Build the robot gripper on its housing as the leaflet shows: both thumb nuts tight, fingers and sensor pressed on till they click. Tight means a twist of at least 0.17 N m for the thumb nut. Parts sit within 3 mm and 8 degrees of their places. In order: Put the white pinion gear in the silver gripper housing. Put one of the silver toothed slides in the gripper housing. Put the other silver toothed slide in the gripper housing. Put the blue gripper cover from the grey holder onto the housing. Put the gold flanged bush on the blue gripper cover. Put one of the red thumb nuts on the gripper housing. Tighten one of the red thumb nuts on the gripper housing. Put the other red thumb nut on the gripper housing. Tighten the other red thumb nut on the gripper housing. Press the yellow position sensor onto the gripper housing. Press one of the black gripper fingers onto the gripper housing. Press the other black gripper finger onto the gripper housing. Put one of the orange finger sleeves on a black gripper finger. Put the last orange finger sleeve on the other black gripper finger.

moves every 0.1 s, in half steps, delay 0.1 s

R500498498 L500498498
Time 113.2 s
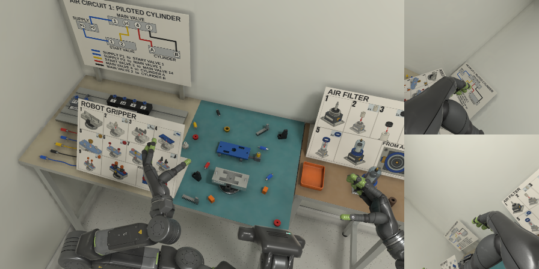C550 R599705362407490536538477590096t515488623i521606624m504606625r487607622l472604602e650791302 L478704397548492587586521454096t515512623i521394624m504394625r487393622l472396602e410753343

R500494496 L500494496
R498488494e500488492 L498488494e498490504
R496478492502500500500e497476484 L496480492502500500500e494480508
R496468492e493468478 L496470492e493466522
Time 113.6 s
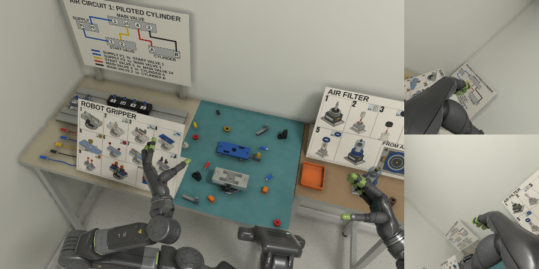C550 R598703361407490536538477590096t515488623i521606624m504606625r487607622l472604602e650788301 L477702397548491587586521454096t515512623i521394624m504394625r487393622l472396602e409751344

R496462494e489462478 L494460488502500498500e493456534
R498456496500500498500e487452476 L485444479504500496500e489452522
R500452496e487448476 L473430463508500494500e484454495
R500444494e487442478 L462416451510500492500e481454475
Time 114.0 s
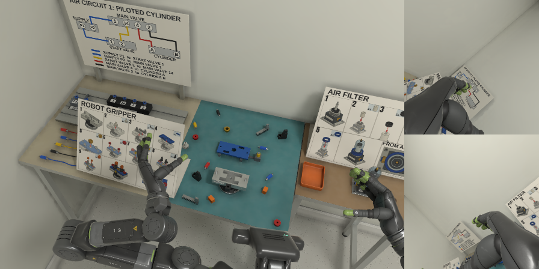C550 R598694360407491536537476590096t515488623i521606624m504606625r487607622l472604602e648778296 L474691393548487587587520455096t515512623i521394624m504394625r487393622l472396602e407742347

R500442496e485442481 L462416449510500492500e481456471
R500448498e485446481 L466422453510500494500e481456473
R500456498e485454481 L472434461508500496500e483458477
R500456498e485454483 L473436463508500496500e483460479
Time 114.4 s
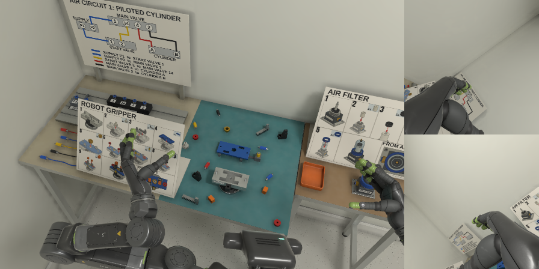C550 R597683360407491536537476590096t515488623i521606624m504606625r487607622l472604602e645767292 L467675383547479586588518456096t515512623i521394624m504394625r487393622l472396602e403733341

R502454498e485452485 L473438465506500494500e483460479
R502456500e485454485 L475442465506500494500e483462481
R500460500e485458485 L477446469506500496500e485462483
R500458500e485456485 L477444469508500496500e485462485
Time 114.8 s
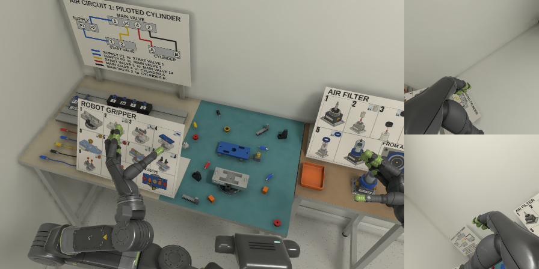C550 R597675360407491536537476590096t515488623i521606624m504606625r487607622l472604602e642758289 L461663376546474585588517457096t515512623i521394624m504394625r487393622l472396602e400725337

R502454500e485450485 L475438467508500496500e485458483
R502452498e487450486 L475438467506500494500e485458481
R502454500e488452488 L479442471506500496500e487460482
R502458500e488456488 L483448475506500496500e487462486
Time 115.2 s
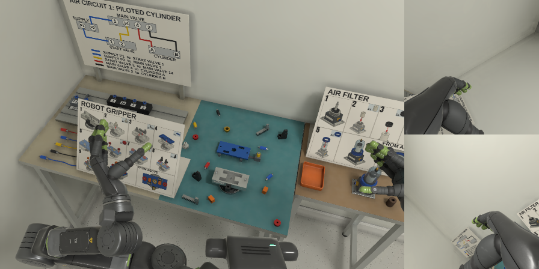C550 R597665360407491536537476590096t515488623i521606624m504606625r487607622l472604602e639747287 L456650370545468583589516458096t515512623i521394624m504394625r487393622l472396602e397717333

R504456502e488452488 L481446475506500496500e487460484
R504454502e490450488 L481444473504500496500e487458484
R504456502e490452490 L483446475504500496500e489460486
R504460502e490456492 L485450479504500498500e490462488
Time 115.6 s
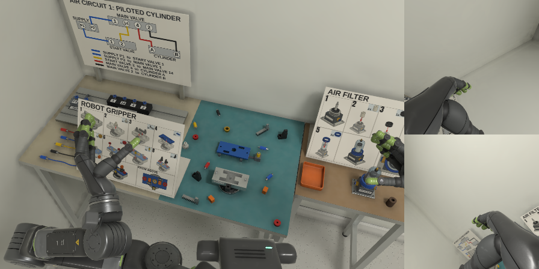C550 R598656360407491536537476590096t515488623i521606624m504606625r487607622l472604602e637737285 L452639364544464582590515458096t515512623i521394624m504394625r487393622l472396602e395708330

R502458502e490456492 L485450481504500498500e490462488
R502454502e492452492 L485448481504500498500e490460488
R504458502e492454490 L487450482504500496500e492460490
R504460502e492456492 L489452484e492460492
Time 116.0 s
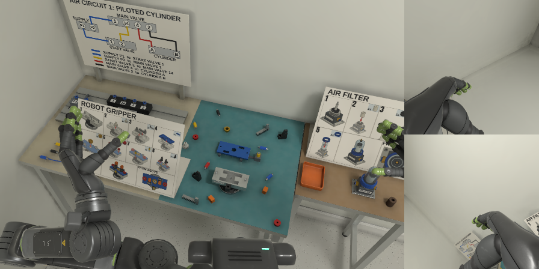C550 R597648360407491536537476590096t515488623i521606624m504606625r487607622l472604602e635728283 L448629360544461581590514458096t515512623i521394624m504394625r487393622l472396602e393700327

R506456502e494452492 L491448484504500498500e492458492
R506456502500500502500e494452494 L491450486e494458492
R506458502e494454494 L494452488502500498500e494458492
R504456504e494454494 L494452488502500498500e494458492
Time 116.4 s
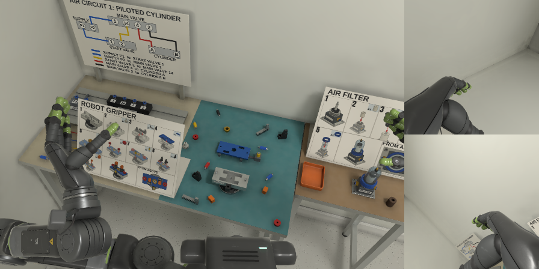C550 R598637360407490536537476590096t515488623i521606624m504606625r487607622l472604602e633718282 L446618357543458580590513459096t515512623i521394624m504394625r487393622l472396602e391692326

R504458504e496452494 L496452490502500498500e496458494
R504460502e496456496 L496454492e496460496
R504462502e496458496 L498454494502500500500e496460496
R504460502498500500500e496456496 L498456494502500500500e496460498
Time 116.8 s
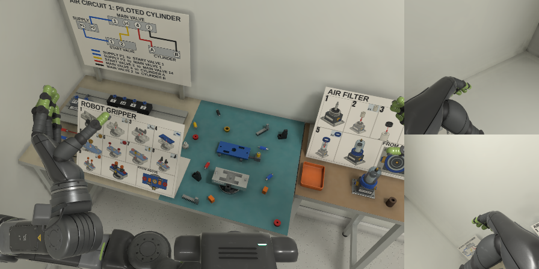C550 R598630361407490536537477590096t515488623i521606624m504606625r487607622l472604602e633709281 L444610355543457580590513459096t515512623i521394624m504394625r487393622l472396602e390683325

R504462502e498456492 L500460496e498462502
R504470502e500464492 L500468498e498466506
R504478502e500476494 L502476500e498476504
R504486502e500484496 L502484500e502484500
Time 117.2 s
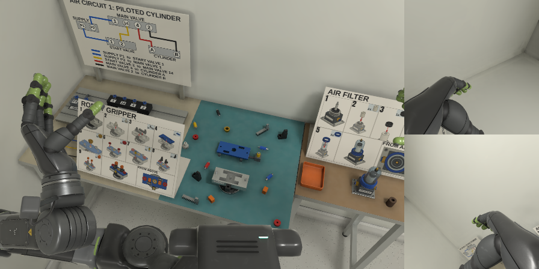C550 R598624361407491536537477590096t515488623i521606624m504606625r487607622l472604602e632701280 L444603354543457579590513459096t515512623i521394624m504394625r487393622l472396602e390677325

hold
L502494500
hold
hold
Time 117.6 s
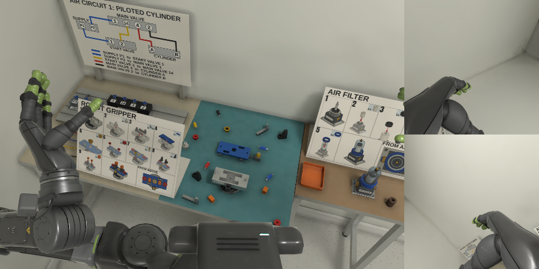C550 R598623361407491536537477590096t515488623i521606624m504606625r487607622l472604602e632701279 L444602354543457580590513459096t515512623i521394624m504394625r487393622l472396602e390676325

hold
E499502
E495519
E488547
E481577
E476593
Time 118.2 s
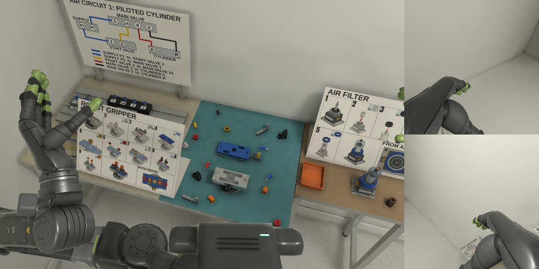C550 R598623361407491536537477590096t515488623i521606624m504606625r487607622l472604602e632701279 L444602354543457580590513459096t515512623i521394624m504394625r487393622l472396602e390676325

E477589
E484563
hold
hold
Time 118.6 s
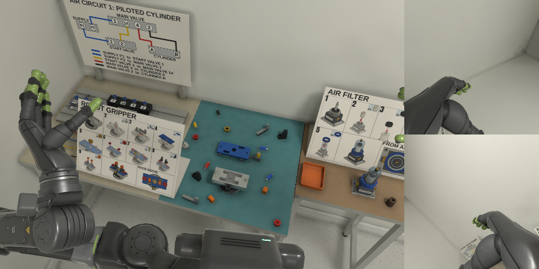C550 R598623361407491536537477590096t515488623i521606624m504606625r487607622l472604602e632701279 L444602354543457580590513459096t515512623i521394624m504394625r487393622l472396602e390676325

hold
hold
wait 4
Ri501500500m501500500r500484501l500495502
Ri502500500r500456492l502471507
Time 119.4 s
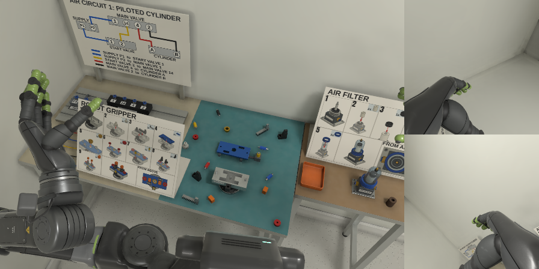C550 R598623361407491536537477590096t515488623i521606624m504606625r487606622l472604602e632700279 L444602354543457580590513459096t515512623i521394624m504394625r487393622l472396602e390676325

Ri502500500m502500500r502438465l506442491
Rr503453448l507442463
Rr502479458l505468455
Rr501497481l501493470
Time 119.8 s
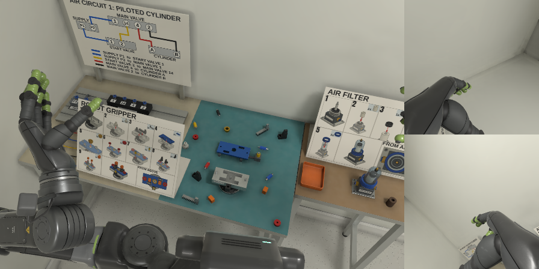C550 R598623361407491536537477590096t515488623i523606624m506606625r490540579l479539582e632700279 L444602354543457580590513459096t515512623i521394624m504394625r487393622l472396602e390676325

Rl500501487
R504498501500500502500t500501500i500495501m500498500r500501496 L504498501
R504490501499494516500t500507501i500490501m500493500 L515496520497504505500
R505478505495486535500t500511501i501486501m500488500 L529494542492508513500
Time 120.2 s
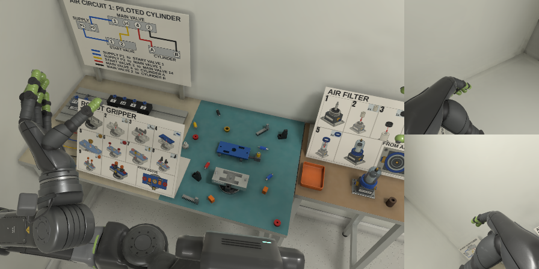C550 R598623361407490536537478590096t515489623i523602625m506605625r490540568l479539560e632701280 L444602354543457580590513459096t515512623i521394624m504394625r487393622l472396602e390675326

R510466511493474558500t500514501i501488500m500488500 L546494574485514523500
R519456517490466577500t500512500i500489500m500488500 L560498596480518529500
R532456521488462589500t500512500i500489500m500488500 L570506610477520532500
R545458525485460594500t500513500i500488500m500488500 L575516612477520532500e519486554
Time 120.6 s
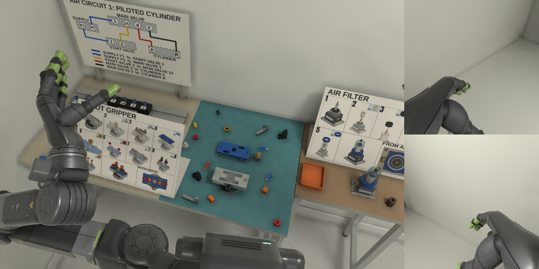C550 R601614363415452520524498597068t515505624i524586626m506590625r490540567l479539560e628704287 L454602370557475578582522447096t515512623i521394624m504394625r487393622l472396602e392672337

R555470528485458594500t500513500i500489500m500488500 L576526605479518532500e518490550
R564478530482458592500t500511500i500488500m500488500 L575532601481518531500e522490549
R569492538482458592500t500510500i500494500m500488500 L574540598482518529500e522496549
R574502543482458592500t500509500i500494500m500495500 L576550593482518527500
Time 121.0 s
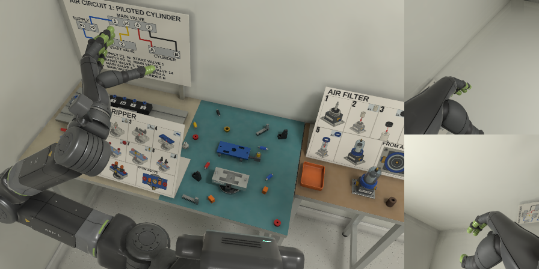C550 R615606370464407511484518597035t515521624i524570626m506572625r490540567l479539560e623707293 L470611396571504571567530432096t515512623i521394624m504394625r487393622l472396602e396671347

R575518553483458594500t500503500i500496500m500495500 L575560589482518527500
R576528557483460594500t500503500m500496500 L574566585482518525500
R573546561481458594500t500505499i500496499m500496499r500500499l500501499 L576574581482518525500
R569556562482460592500t500501500i500499500m500499500 L573578573483518523500
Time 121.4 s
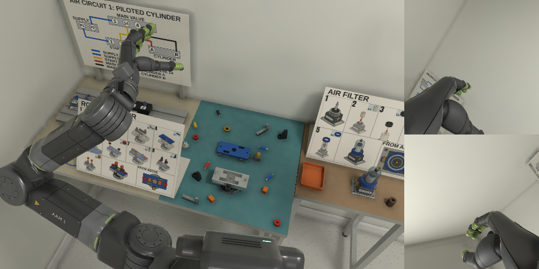C550 R630611381516404521451510587026t515525624i524566626m506567625r490540566l479539560e621708295 L483623412576524560553530421096t515512623i521394624m504394625r487393622l472396602e402672358

R563572565483462594500t500501500 L572586568483518523500e519502529
R553580566483464594500i500501500 L568590560485516523500e512482512
R543590564483466594500i500501500 L569596554485516523500e509472509
R534596561484468590500 L566598546485516521500e516462510
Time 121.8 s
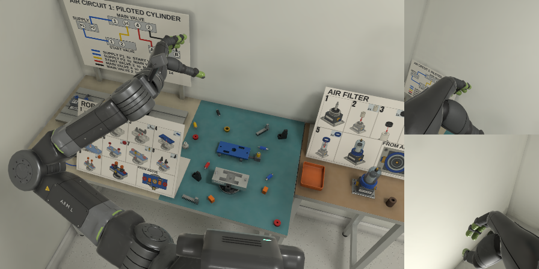C550 R644627397563436544431481570024t515527624i524566625m506567625r490540566l479540559e623705294 L497643426577543547538528412096t515512623i521394624m504394625r487393622l472396602e405669363

R522602559486472587500 L565602540487518520500e518458509
R511604557485474585500 L562606535487518520500
R500606553483476584500 L561608527487516518500
R491608546483480584500 L560612519487516518500
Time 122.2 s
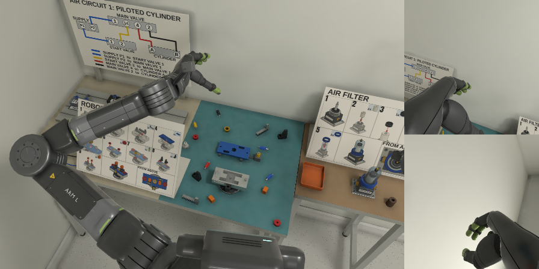C550 R648651411576487563440449562024t515527624i524566625m506567625r490540566l479540559e623703295 L510666435575558532523522405096t515512623i521394624m504394625r487393622l472396602e410660365

R480610542483482584500 L559614513486518516500
R472612539483484584500 L558616505488518516500
R463610532481486582500 L555618499488518516500
R454610528479490582500 L553620491488518516500
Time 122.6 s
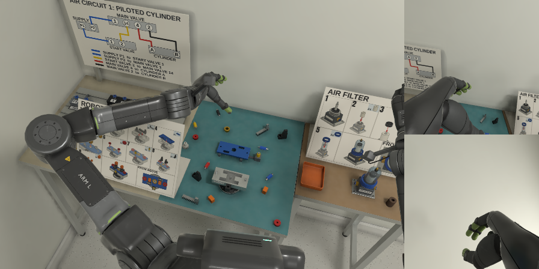C550 R643676420560538570469430565024t515527624i524566625m506567625r490540566l479540559e620703298 L521691438570569516508515401096t515512623i521394624m504394625r487393622l472396602e420653373

R447606521478492580500 L550618486488518514500
R438606516477494583500 L547618478488518514500
R431600509474496581500 L542610473490516514500
R424596504472498581500 L540598471492516511500
